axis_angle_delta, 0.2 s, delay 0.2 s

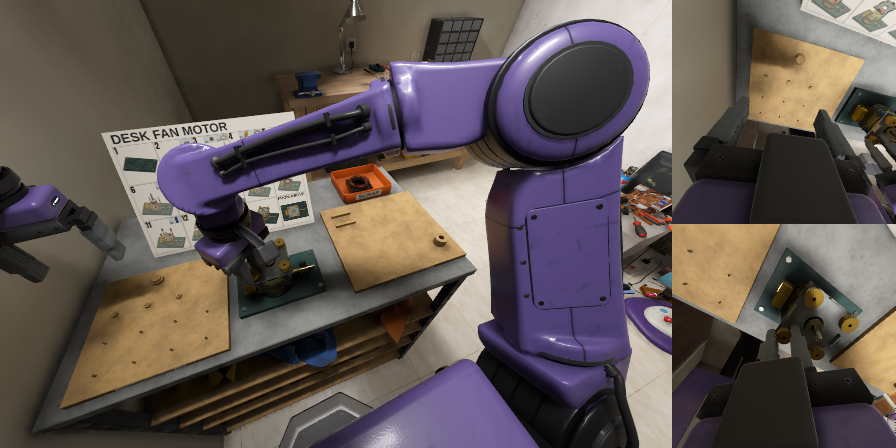R 395 24 112, 0 0 -100, 65 -76 0, 21. L 478 269 178, 0 0 -100, 0 -100 0, 94. Base. Head -23 46. Camera 124 -32 477, 64 -27 -72, -39 -92 0

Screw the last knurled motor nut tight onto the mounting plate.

right position: 0.0 0.1 0.0; rotation: 0.00 0.00 -1.00 64.0; gripper: 0.0
left position: 0.0 0.1 0.0; rotation: -0.98 -0.07 -0.21 0.1
base: 0.0 0.0 0.0
